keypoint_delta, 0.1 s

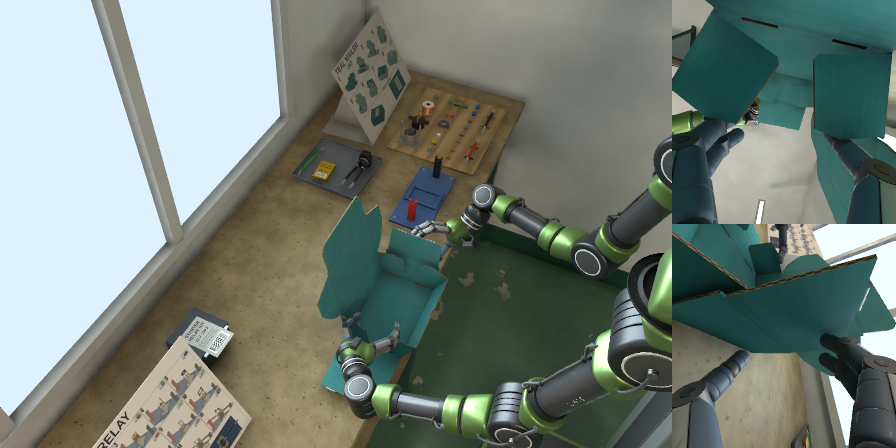R 228 1347 1114, -92 17 -35, -23 -96 14, 77, tips 0 -47 145, 12 47 147, -12 46 147. L 98 1346 869, 46 20 86, -89 12 45, 89, tips 0 54 146, 12 -52 146, -12 -52 147. Base. Camera 2243, 0 75 67, 100 0 0

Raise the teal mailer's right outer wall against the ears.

R487495505511514492510503463t500500500i500499500m500500500 L506502497503501497493499504t500497500i500504500m500504500 B500500500
